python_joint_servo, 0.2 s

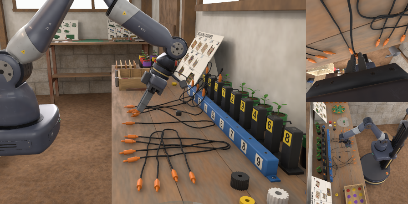R joints 2 48 75 -1 86 -1, 464 -16 72, -49 -1 -87, 0 -100 1, 10. Torso joints 484. Base. Camera 391 -924 373, 12 95 -30, 99 -12 0
arm.servo_j([0.030, 0.834, 1.317, -0.020, 1.506, -0.022])
arm.gripper.move(0.010)
torso.move(0.484)
base.move(0.000, 0.000, 0.000)

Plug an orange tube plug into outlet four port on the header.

arm.servo_j([0.002, 0.790, 1.313, -0.001, 1.388, -0.001])
arm.gripper.move(0.000)
